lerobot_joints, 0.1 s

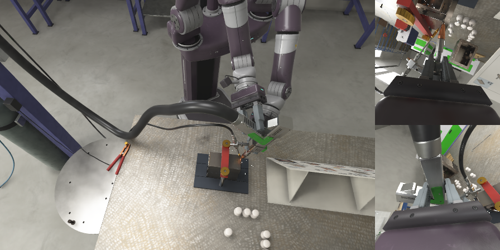R joints -8 11 36 108 38 -55 -151, 572 -231 354, 89 -39 -25, -44 -58 -68, 38. L joints -29 49 26 68 -46 -35 44, 586 -212 224, 50 -76 -42, 74 63 -24, 21. Torso joints 679. Base. Camera 804 -541 953, -48 21 -85, 45 89 -3
{"right_j1.pos": -8.1, "right_j2.pos": 11.1, "right_j3.pos": 35.7, "right_j4.pos": 108.3, "right_j5.pos": 38.1, "right_j6.pos": -55.2, "right_j7.pos": -150.6, "right_grip.pos": 41, "left_j1.pos": -29.3, "left_j2.pos": 48.7, "left_j3.pos": 26.4, "left_j4.pos": 67.7, "left_j5.pos": -46.5, "left_j6.pos": -34.7, "left_j7.pos": 44.1, "left_grip.pos": 23, "t1.pos": 678.8, "forward.pos": 0.0, "left.pos": 0.0, "turn_left.pos": 0.0}

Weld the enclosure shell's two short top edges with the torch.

{"right_j1.pos": -7.7, "right_j2.pos": 11.4, "right_j3.pos": 35.6, "right_j4.pos": 108.0, "right_j5.pos": 37.4, "right_j6.pos": -55.4, "right_j7.pos": -151.2, "right_grip.pos": 30, "left_j1.pos": -29.5, "left_j2.pos": 49.7, "left_j3.pos": 25.8, "left_j4.pos": 66.8, "left_j5.pos": -47.0, "left_j6.pos": -34.2, "left_j7.pos": 44.6, "left_grip.pos": 0, "t1.pos": 678.9, "forward.pos": 0.1, "left.pos": 0.0, "turn_left.pos": 0.0}
